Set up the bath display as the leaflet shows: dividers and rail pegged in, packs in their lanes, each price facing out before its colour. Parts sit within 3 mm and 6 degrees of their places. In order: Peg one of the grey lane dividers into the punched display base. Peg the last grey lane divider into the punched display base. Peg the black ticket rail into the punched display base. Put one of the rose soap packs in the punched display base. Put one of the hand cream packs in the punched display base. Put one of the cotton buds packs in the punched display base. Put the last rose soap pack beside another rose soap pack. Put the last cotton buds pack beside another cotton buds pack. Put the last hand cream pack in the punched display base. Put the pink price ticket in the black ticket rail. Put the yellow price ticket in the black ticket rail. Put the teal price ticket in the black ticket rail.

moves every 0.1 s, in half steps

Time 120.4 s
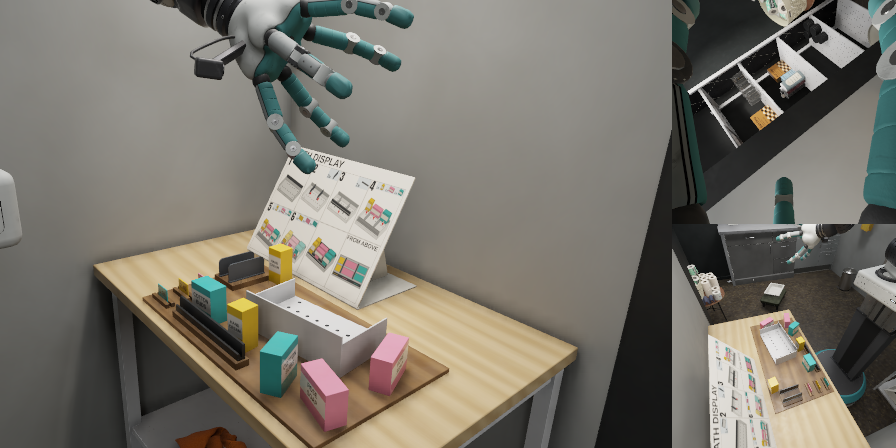C518 R502511396583550474520516597158t500410647i585472647m553573647r447573647l415472647e377417379

R501500498
Ri502499499l498499499
Ri510497495l490497495
Ri519494489l481494489
Ri518494489l482494489
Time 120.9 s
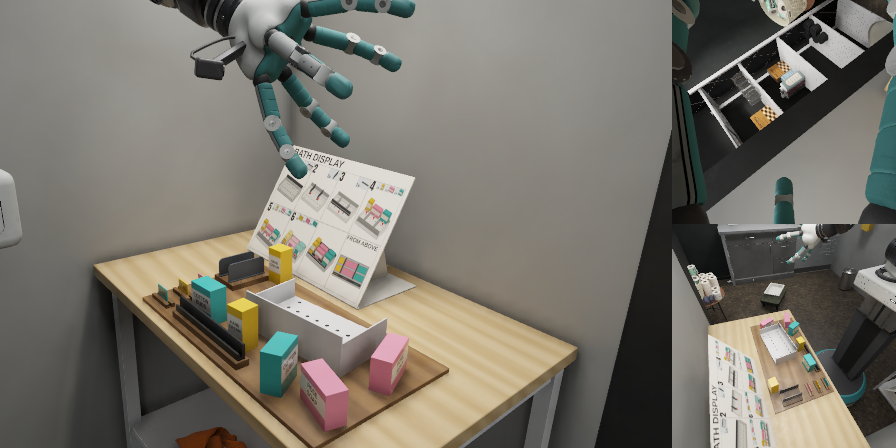C518 R502511396583550474520516597158t500410647i598468640m553573647r447573647l402468640e377417379

Ri516495489l484495489
Ri512496491l488496491
hold
hold
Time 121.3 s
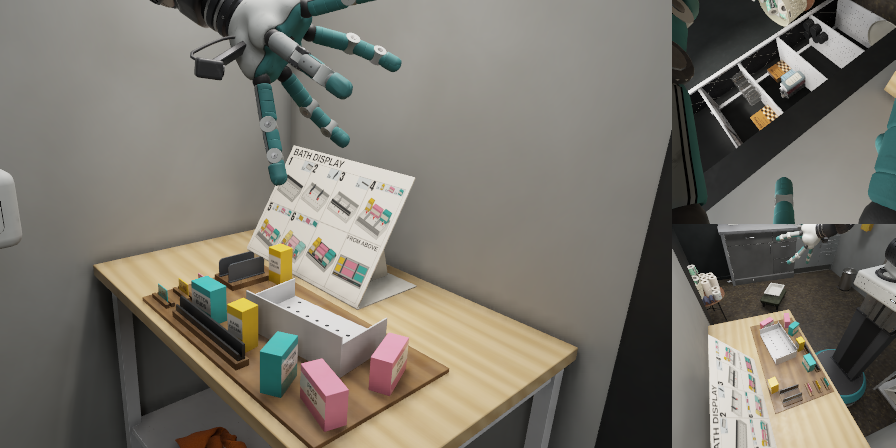C518 R502511396583550474520516597158t500410647i613463629m553573647r447573647l387463629e377417379

R500498504497498501500
R499494530485486513500t500504500m498497500r502497500
R499490559471470524500t500507500m496494500r504494500
R499490577465460528500t500510500m494492500r506492500
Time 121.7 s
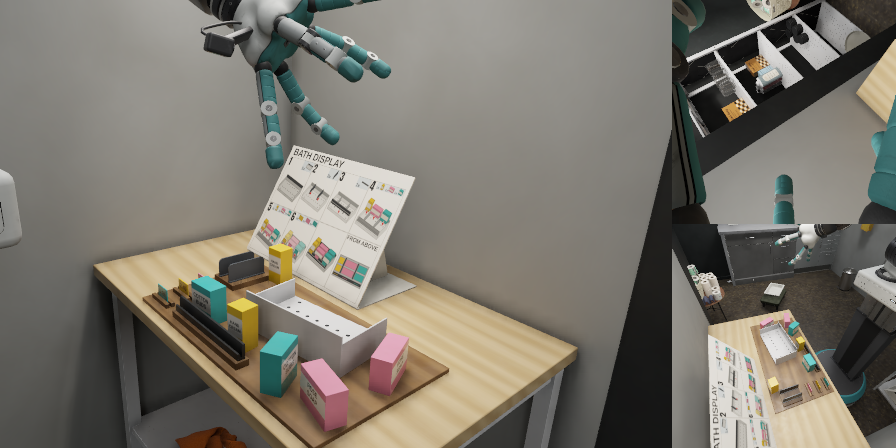C518 R501510404580556478504532595152t500416647i613463629m550568647r450568647l387463629e377417379

R498494583462456529500t500510500m494492500r506492500
R499496586460454528500t500509500m494492500r506492500
R499496586461450526500t500507500m494491500r506491500
R499496586464448525500t500505500m494491500r506491500
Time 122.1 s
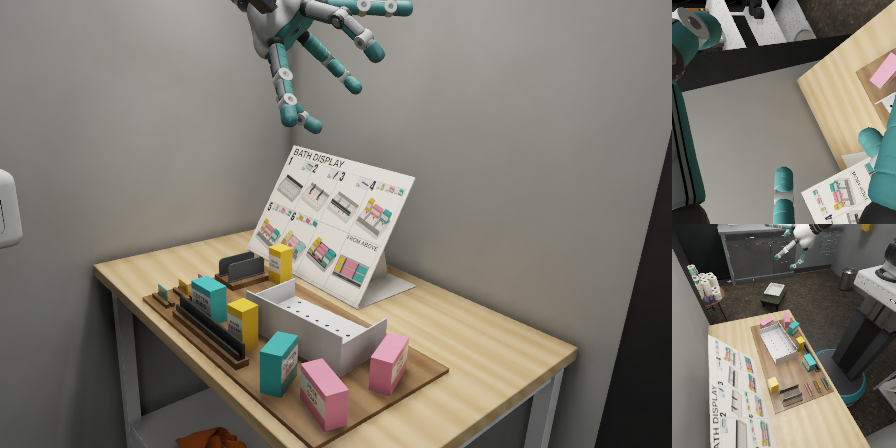C518 R501510424574566488464554576128t500427647i613463629m542558647r458558647l387463629e381417381

R499496586464446525500t500505500m494491500r506491500
R499498586465442523500t500506500m494492500r506492500
R499500586468440520500t500507500m497497500r503497500
R498500588470440517500t500508500m498497500r502497500
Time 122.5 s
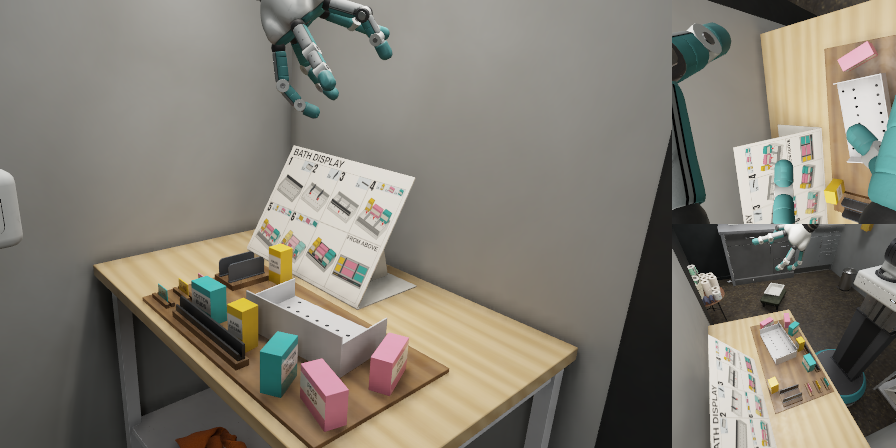C518 R500510443565576499430560539110t500434647i613463629m536550647r464550647l387463629e387418386

R497500585471440515500t500499500
R497502585473438514500t500508500i498501502m493490499r507490499l502501502
R499502586475436510500t500499500i500501500m499499500r501499500l500501500
R499504586476434509500t500503500i500500499l500500499
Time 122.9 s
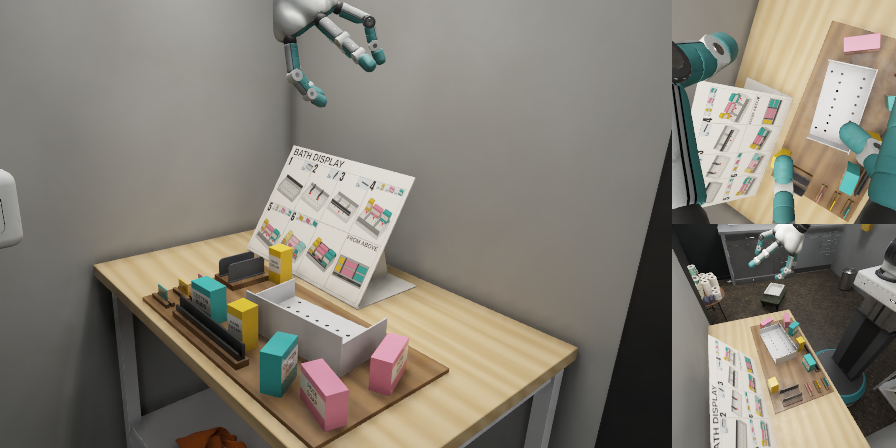C518 R500511463555583510418556490100t500438647i612464630m533545647r467545647l388464630e394419393

R498506583479434508500t500501499i501499499l499499499
R497512581482436505500i501499499l499499499
R498516574486440502500
R498512546491462500500
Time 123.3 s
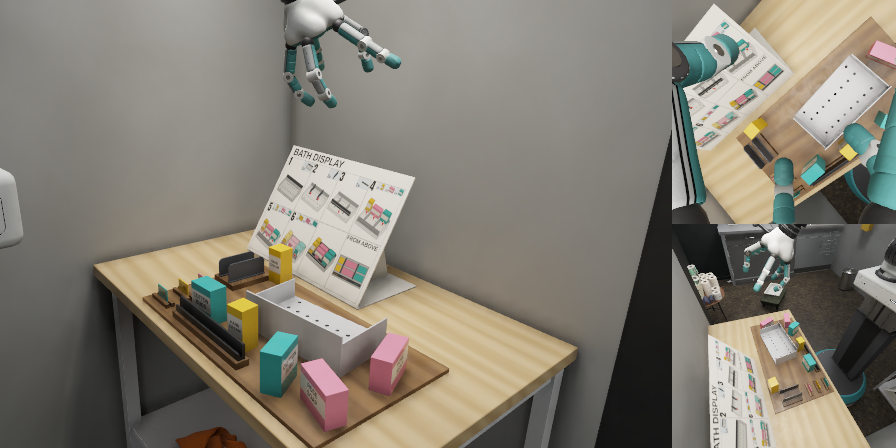C518 R499514481545587521430549449102t500440646i612463630m535548647r465548647l388463630e402422401

R500504513
R497498496500496500500i502500498l498500498
R499498493
hold
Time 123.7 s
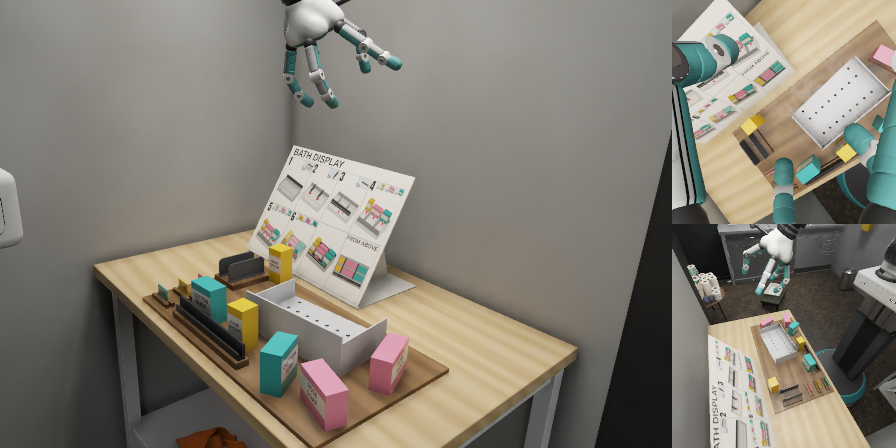C518 R499514481545587522432549446102t500440646i611464631m535548647r465548647l389464631e403423402

R499498497i503499497l497499497
R477490498496494498500
R449480496491486496500
R423480494487480494500i502499498l498499498
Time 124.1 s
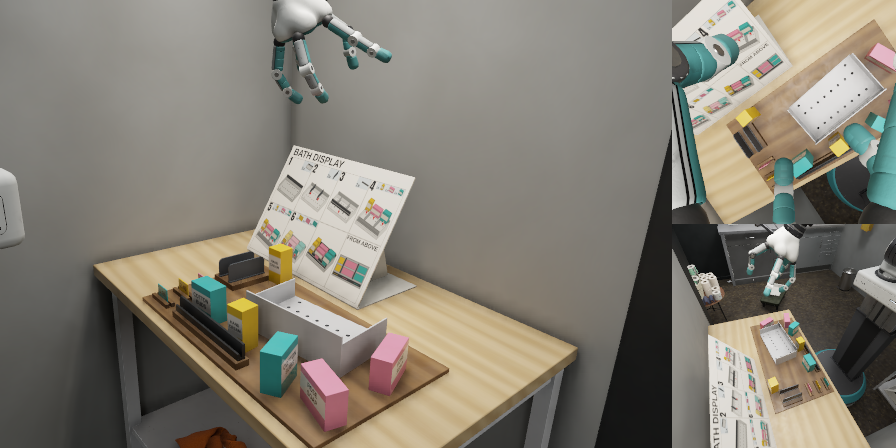C518 R492512481545587521436548439102t500440646i612464630m535548647r465548647l388464630e399421400

R411486496484476492500
R406492497484474492500
R406494497483474494500
R407496496483474494500
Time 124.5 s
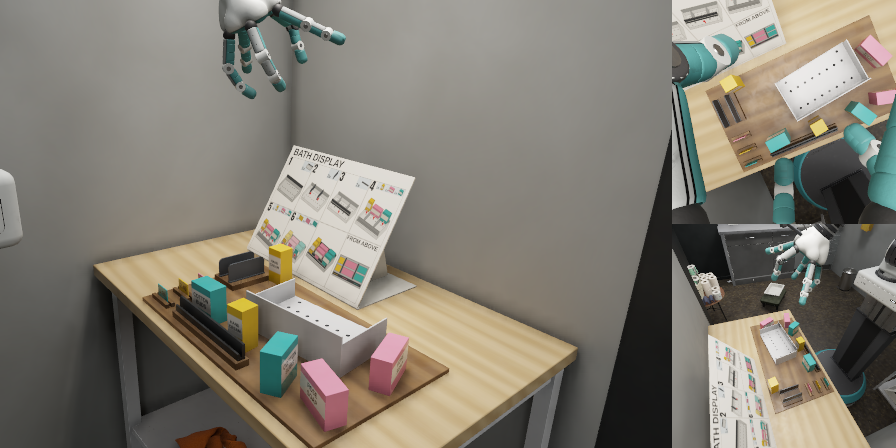C518 R472511481546587519453543423103t500440646i613463629m535548647r465548647l387463629e389419393

R409498497483474494500
R407500496483474494500
R406500497483474494500
R413504496483476494500
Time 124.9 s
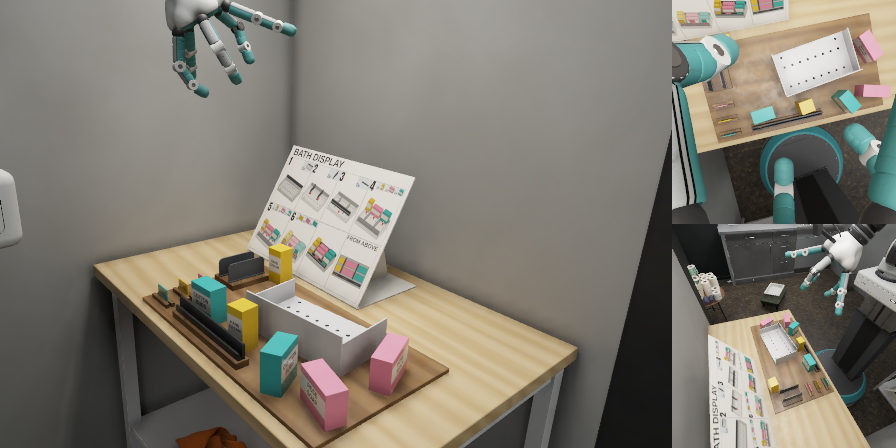C518 R451511481548586517471534410103t500440646i613463629m535548647r465548647l387463629e383417386

R422508496484478497500
R453508497489486499500
R484502497
hold
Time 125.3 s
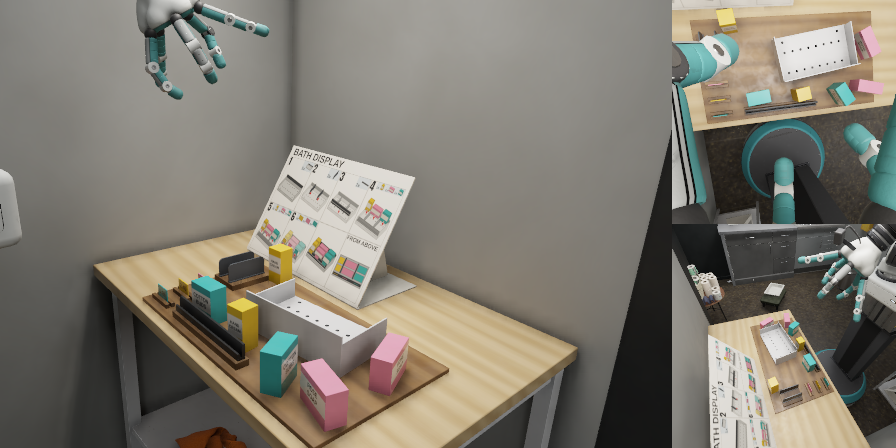C518 R443512481548587516479528406103t500440646i613463629m535548647r465548647l387463629e381417383

hold
hold
hold
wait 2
R503498495 B502503500
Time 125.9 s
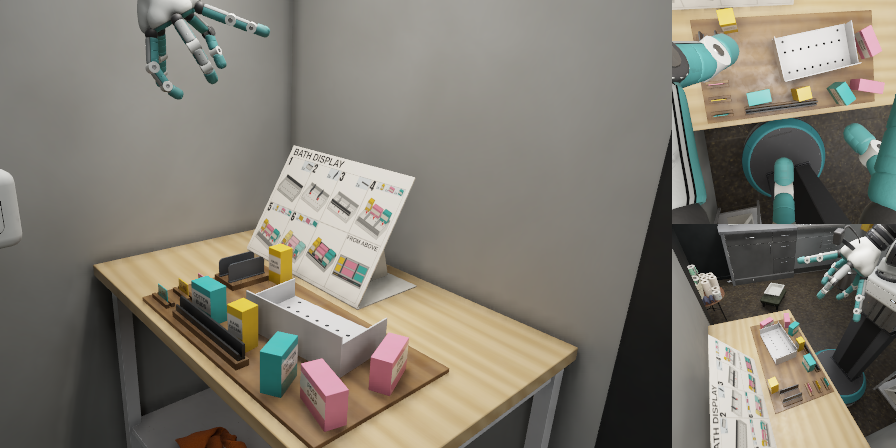C518 R443512481547587516479528406103t500440646i613463629m535548647r465548647l387463629e381417383

B508513500
B517526500
B524536500
B526540500
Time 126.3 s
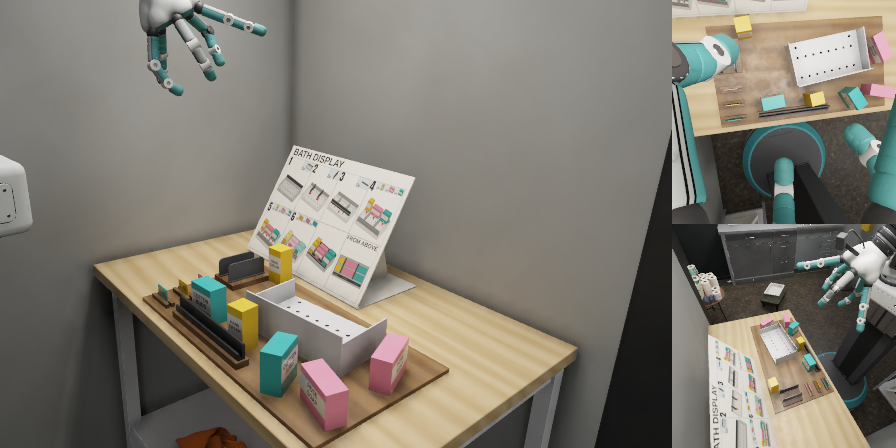C518 R439512494547587516479528406103t500440646i613463629m535548647r465548647l387463629e378417394

B523536500
B516524500
B506509500
R504494482
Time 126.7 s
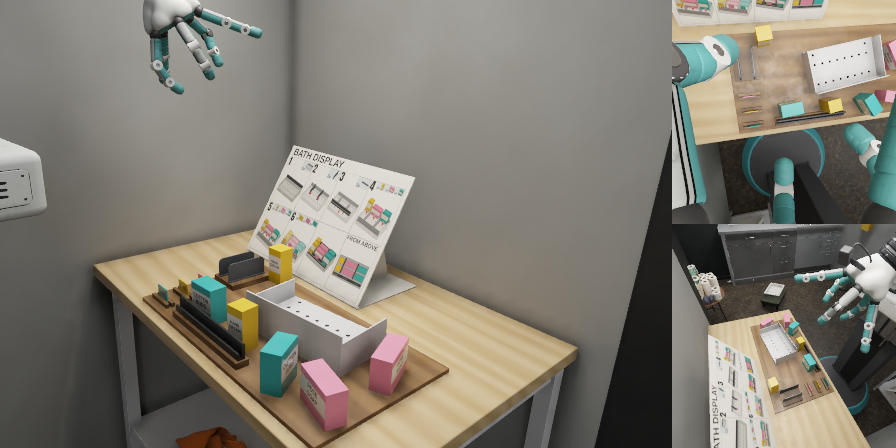C518 R437512505547587515479528406103t500440646i613463629m535548647r465548647l387463629e375417406

hold
hold
hold
hold
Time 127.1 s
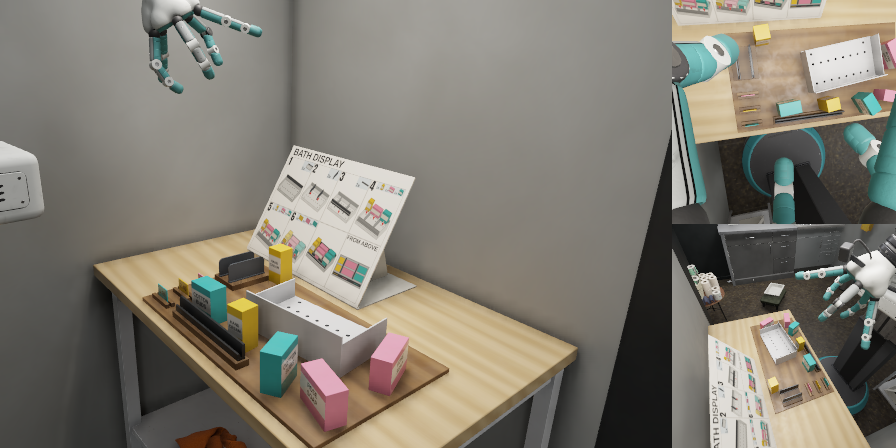C518 R437512504547587516479528406103t500440646i613463629m535548647r465548647l387463629e375417406

hold
hold
R502498496502504501500
R503496508509522509500t500504501m498497500r502497500
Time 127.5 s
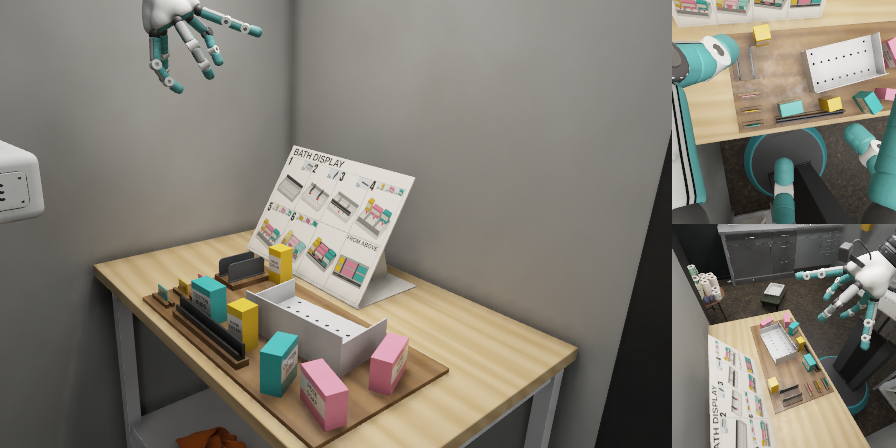C518 R437512504547587515476529407102t500440646i613463629m535548647r465548647l387463629e375417406

R507496519517544519500t500508501m496494500r504494500
R510502525522554524500t500510501m494492500r506492500
R512510526520558523500t500511500m493491500r507491500
R511516523518558522500t500511500m493491500r507491500
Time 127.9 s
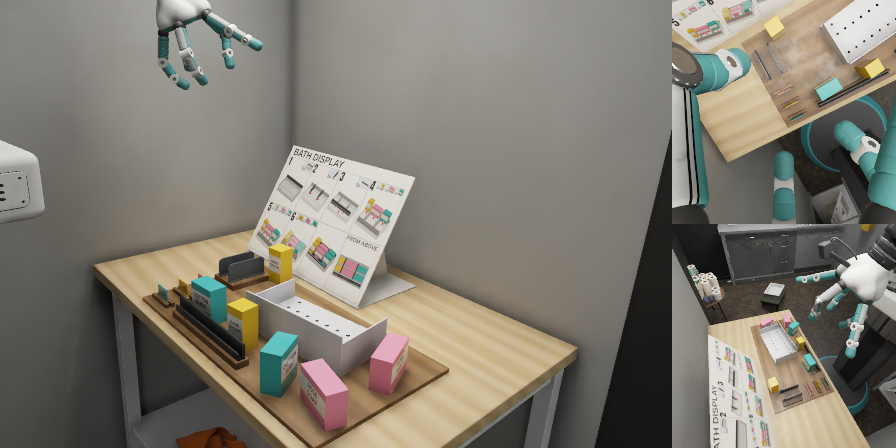C518 R438513510537592511437534430080t500452647i613463629m528539647r471539647l387463629e378418414

R511520523518558522500t500511499m493490499r507490499
R511526523517560519500t500511500m493490500r507490500
R509532524516560518500t500511500m493490500r507490500
R509540524513560519500t500511500m493490500r507490500
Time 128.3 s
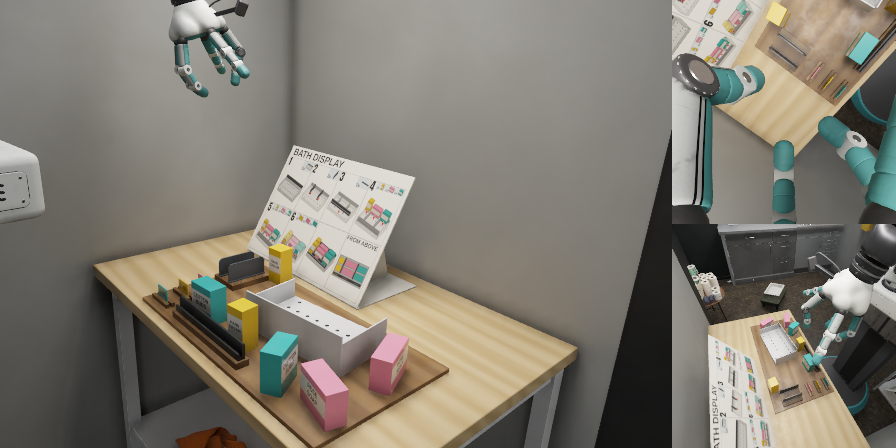C518 R440520516528596508409529470052t500466647i613463629m520528647r480528647l387463629e383420424

R509546522511560519500t500511500m493490500r507490500
R509554522509560518500t500511500m493490500r507490500
R509562522509562518500t500512500m493490500r507490500
R509576522508562517500t500505499m498497499r503497499l501500500
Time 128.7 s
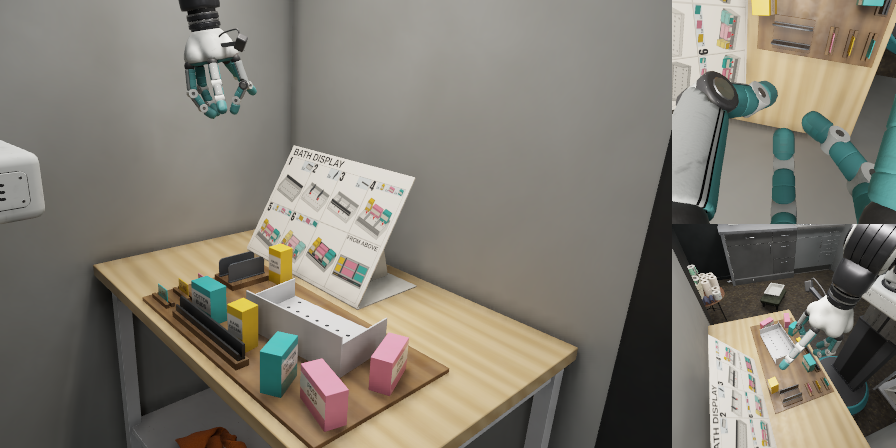C518 R442533521517598504403516516025t500480647i613463629m513517647r487517647l387463629e390425435

R509588522506560516500t500510496i498501502m494493496r506493496l502501502
R508594520502554514500t500502500i499500500m498498500r502498500l500501500
R508596517501548512500t500503501m498497501r502497501l498499498
R505600513502540510500t500500501i501500499m500499500r500499500
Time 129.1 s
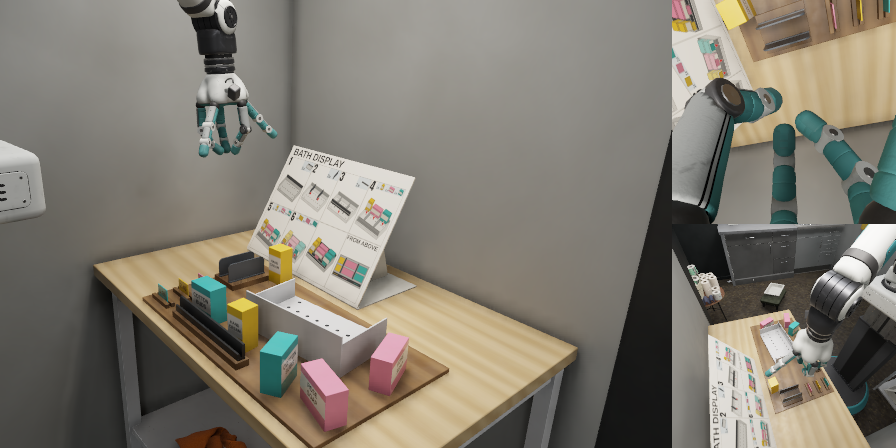C518 R443554526508600500415507553017t500484647i612464630m510514647r490514647l390464632e398434449

R504600511501534507500t500514492i498501502m493490493r507490493l500499500
R505600509500528504500t500501500i501500500m499499500r501499500l498499498
R504600506500522504500t500497502
R503600504503518504500l498500498
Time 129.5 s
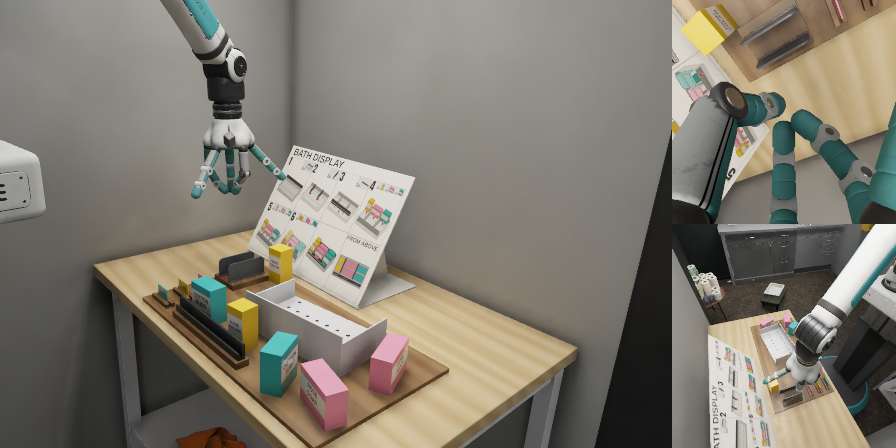C518 R444577528503600498427504569011t500486646i613463629m508511646r492511646l388463630e405445460

R502600501501514503500
R502600501501510503500
R502600501502508501500l497499497
R501586498
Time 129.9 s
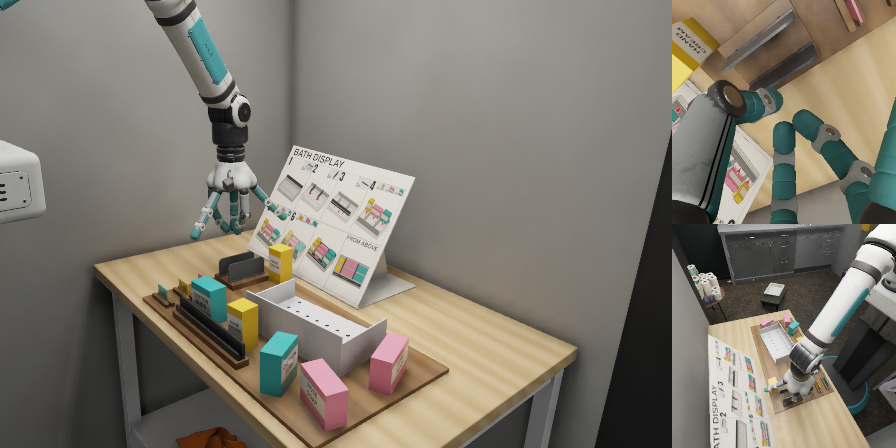C518 R444599529502600498433502574014t500485647i613463629m509512646r492512646l389464631e410459469

R499566497500502500500
R499536497l498499498
hold
hold
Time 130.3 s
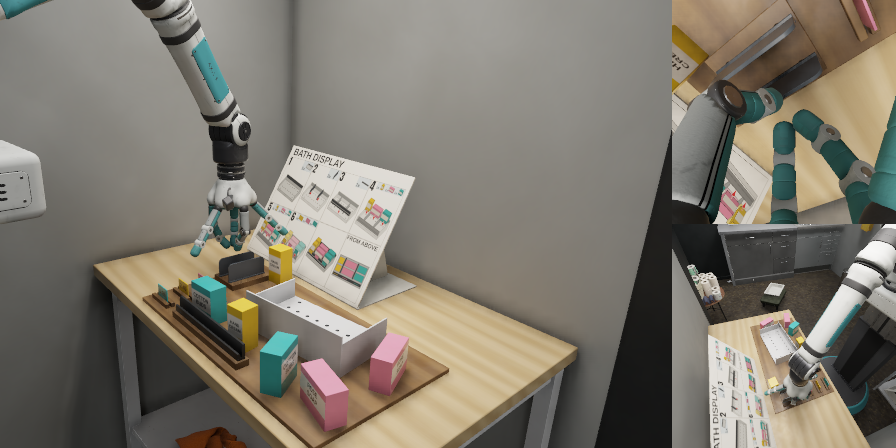C518 R444606529502600498433503574014t500485647i613463629m509512646r492512646l387463629e412465472

hold
hold
hold
R506510501502500501500
R509522504504500502500
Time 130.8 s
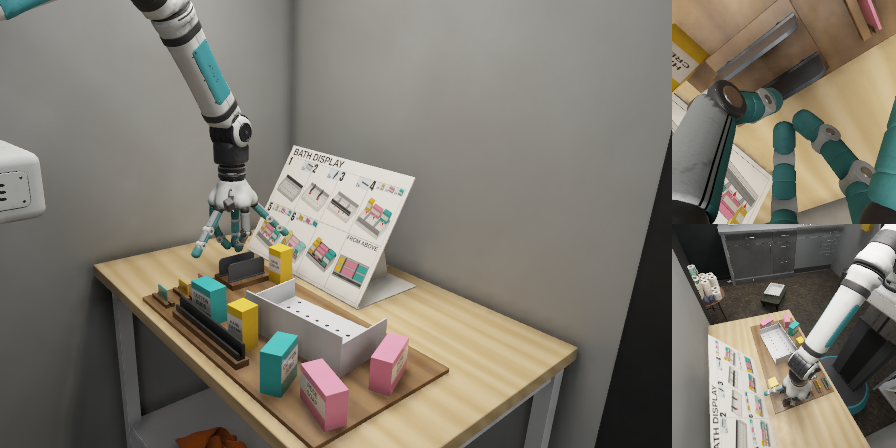C518 R445607530501600499433502574014t500485647i613463629m509512646r492512646l387463629e412466473

R507530503
R506528501
R504524497
R500518496
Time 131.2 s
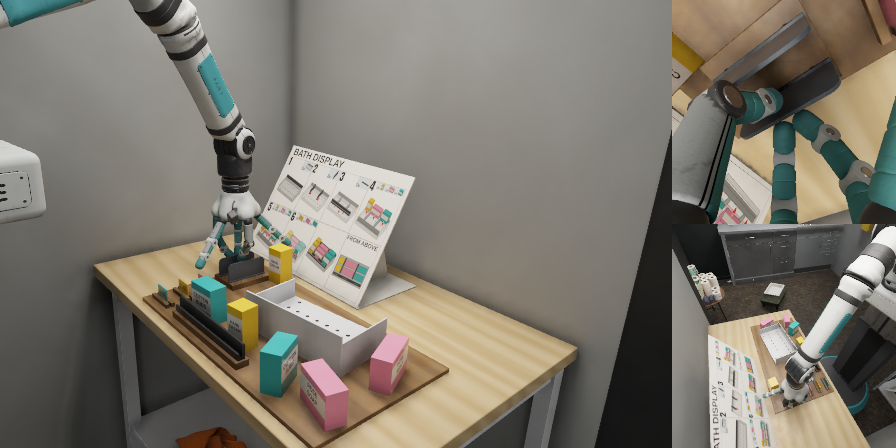C518 R446613530501600499433501574014t500485647i613463629m509512646r492512646l387463629e414471474

hold
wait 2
R501498498
Rt500502500m499499500r501499500
Rt500505500m497496500r503496500
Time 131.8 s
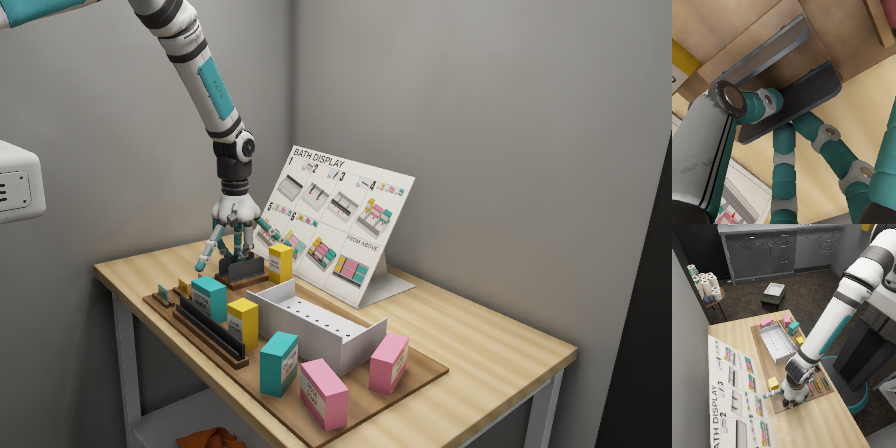C518 R446614530501600499433501574012t500486647i613463629m508512647r492512647l387463629e414472475

Rt500505500
Rt500505500m497496500r503496500
Rt500505500m496495500r503495500
Rt500505499m496495501r504495501
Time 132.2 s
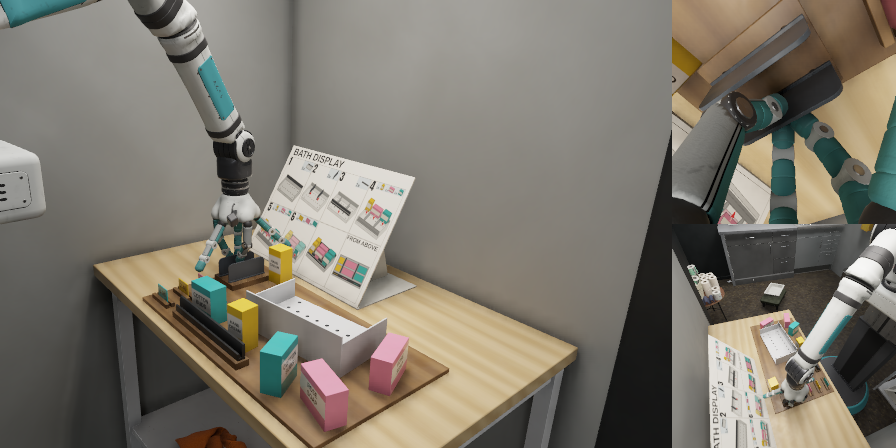C518 R446614530501600499433501574004t500491648i613463629m507508648r493508648l387463629e414472475

Rt500502499m495494501r505494501
Rt500505497i499500501m496496496r504496496l501501501
Rt500508495i496501503m494494492r506494492l504501504
Rt500510494i493502506m494493491r507493491l507502506
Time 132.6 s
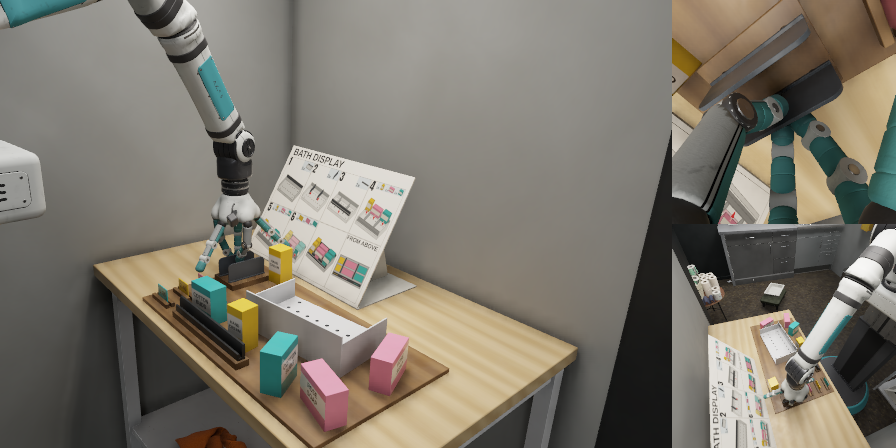C518 R446614530501600499433501574001t500492647i610464632m506507648r494507648l390464632e414472475

R499496497r506493493l508503507
R499488497i494502505
R501480498i494502505l506502505
R501476498i494502505m494493495
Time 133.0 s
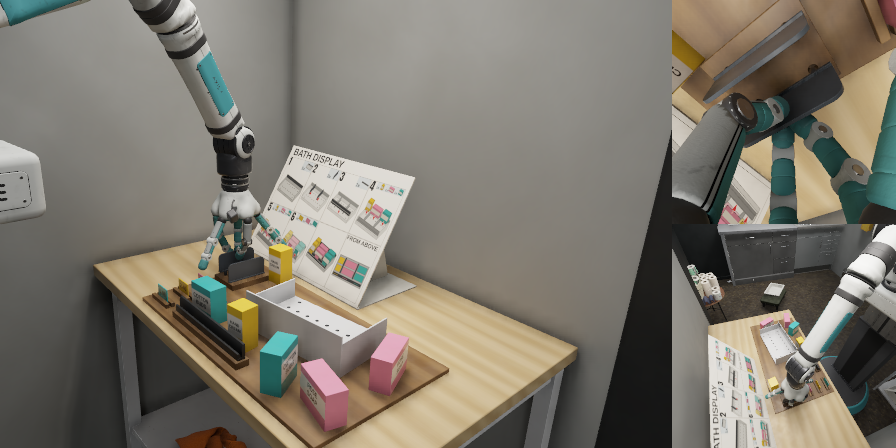C518 R446612531501600500433501574001t500493646i603466637m506507647r494507647l397467638e414470474

R500470496i494502504
R500452496i497501502l502501501
R500430496
R503412495i497501502l501500501
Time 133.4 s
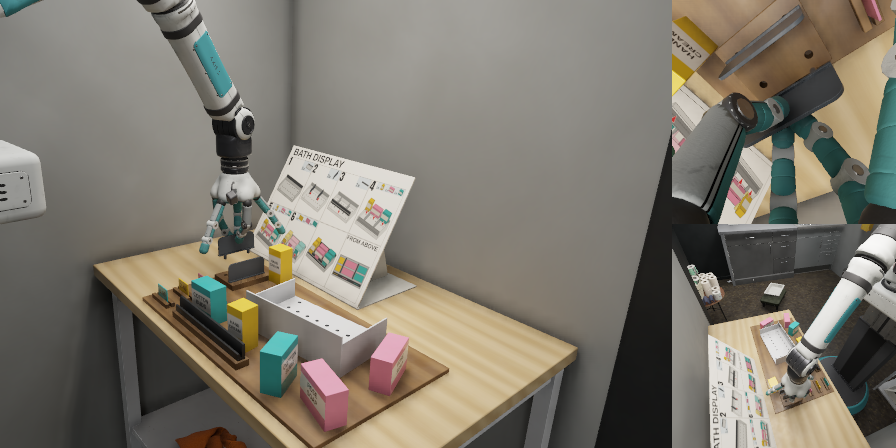C518 R446600530501600500433501574001t500493646i599468640m506507647r494507647l401468640e412463471

R508408484503500499500l504501502
R527436453511498492500
R547472420517496484500
R555496402520494481500t500507496l504501502
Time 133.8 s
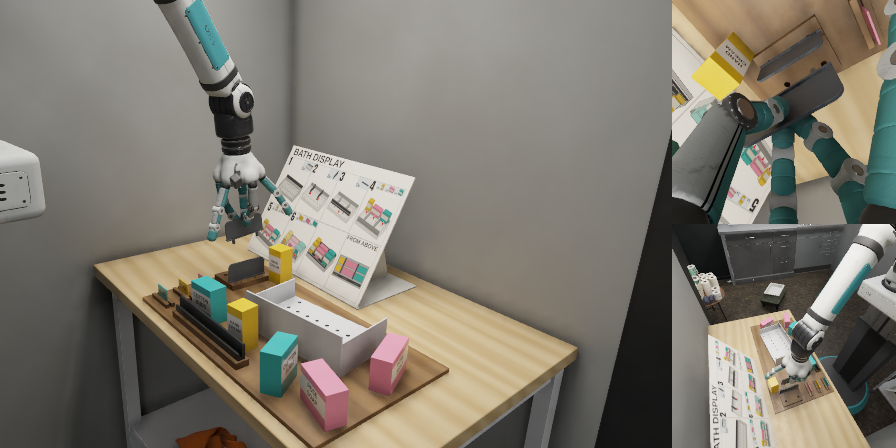C518 R453589519509599509431500573001t500493646i596469642m506507647r494507647l405469642e411449461

R558502401520494481500l504501502
R557506403516496485500
R556508405509496491500l503501502
R558510406499494497500
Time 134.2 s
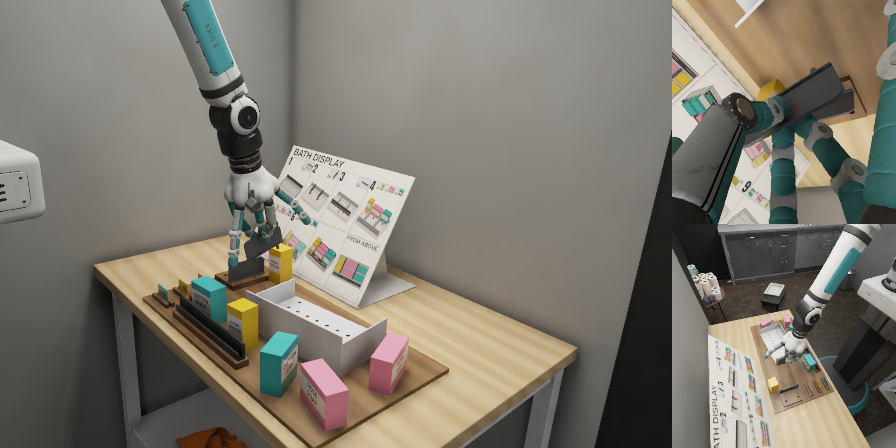C518 R465591499517597519429499570001t500493646i596469642m506507647r494507647l408470644e417443450

R558514406491494505500
R558522406483496512500
R558528410479496517500l499500499
R555540417478496518500
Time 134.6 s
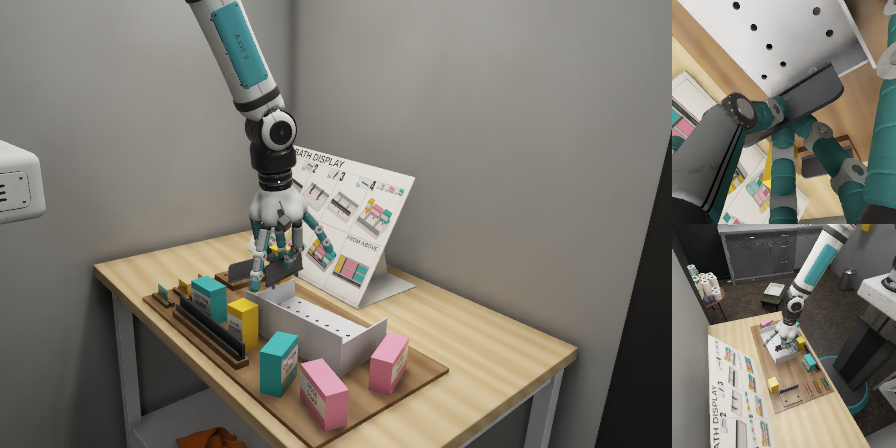C518 R478597479507599508426500567001t500493646i596469642m506507647r494507647l409470645e427447443

R546548427481496517500
R530550450489496510500r507493495l502501500
R516544472494498504500
R503526488
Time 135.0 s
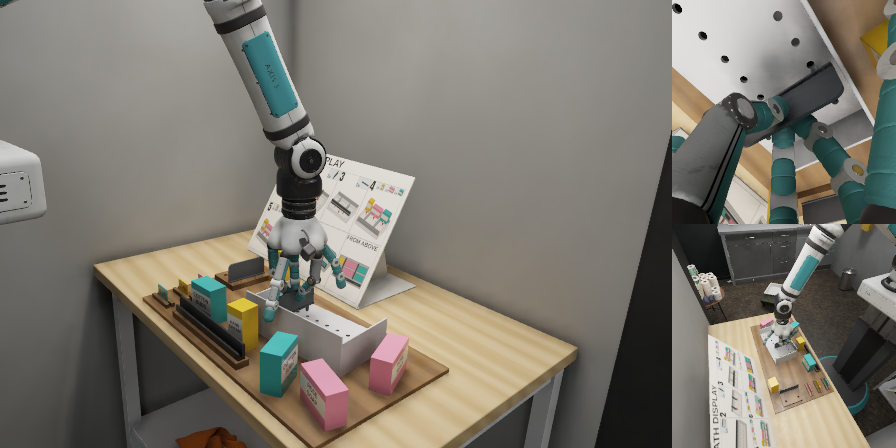C518 R483607470499600500425500566001t500493646i596469642m506507647r494507647l411471645e437457442

hold
hold
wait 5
R498498499
hold
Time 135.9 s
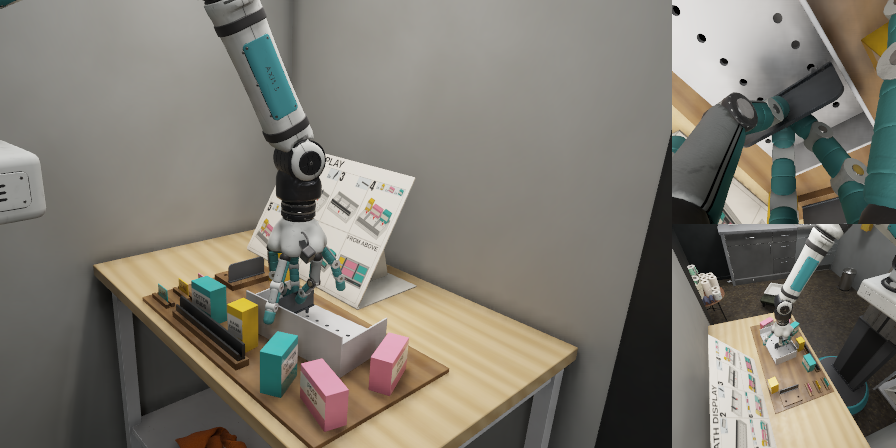C518 R483607470500600500425500566001t500493646i596469642m506507647r494507647l411471645e438458442

hold
hold
R501502498504500500500
R501506498506500501500
R501508498r507492494
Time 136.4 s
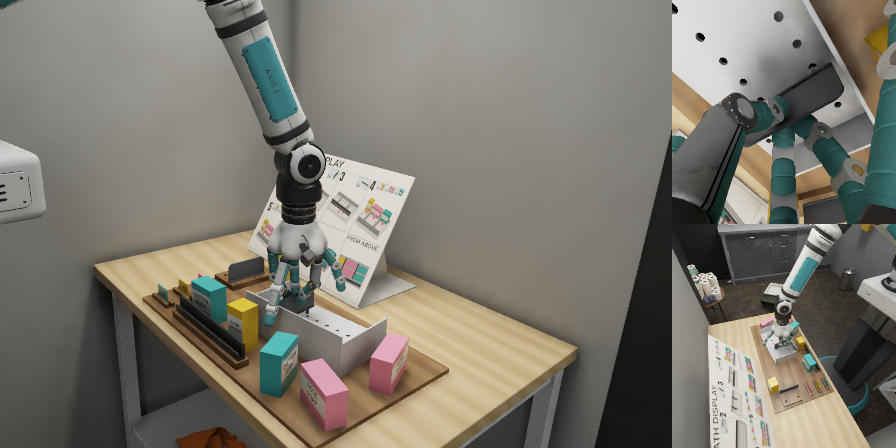C518 R484608470500600502425498566001t500493646i596469642m506507647r494507647l411471645e438458441

R501508498
R498508499
R496506498
R499506497
